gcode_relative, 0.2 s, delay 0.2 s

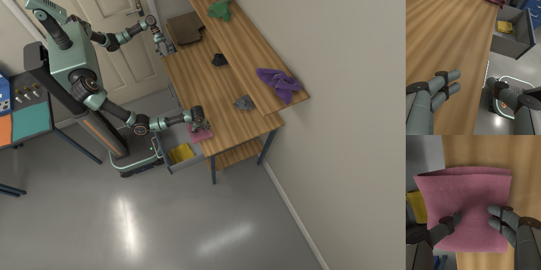R 558 -406 828, 4 9 -100, 100 4 4, 41, tips 0 -27 145, 12 30 147, -12 32 147. L 533 225 914, 10 -72 -68, -96 -25 12, 39, tips 0 29 146, 12 -28 146, -12 -28 146. Base. Camera 406 -1082 2148, 10 43 -90, 93 -35 -6

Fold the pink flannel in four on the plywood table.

T1 G91 G1 X-0.1 Y-0.3 Z-0.3 A0.0 B0.0 C0.0 S42.1
T1 M100 (thumb) 0.0 -1.5 0.5
T1 M100 (middle) 0.0 -3.2 -0.1
T2 G91 G1 X0.0 Y0.0 Z0.0 A0.0 B0.0 C0.0 S39.9
